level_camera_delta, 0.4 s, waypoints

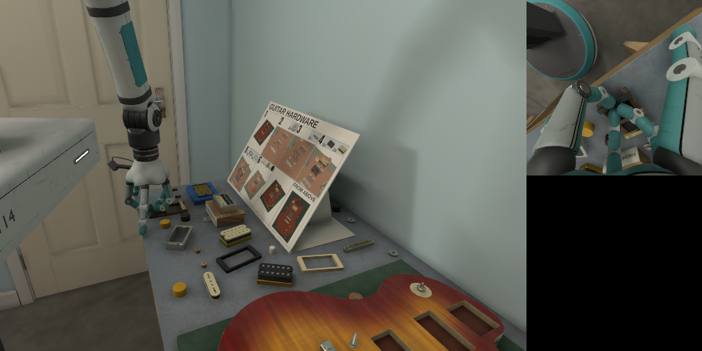R -279 418 718, 0 100 0, 90 0 43, 8, tips 0 -11 133, 105 -34 135, 7 10 133, -7 10 133, -103 -34 137. Camera 428, 2 39 92, 100 -4 0

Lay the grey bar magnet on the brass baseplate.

R500485500500500500492t500502498i497501502m499498498r501498498l501500501
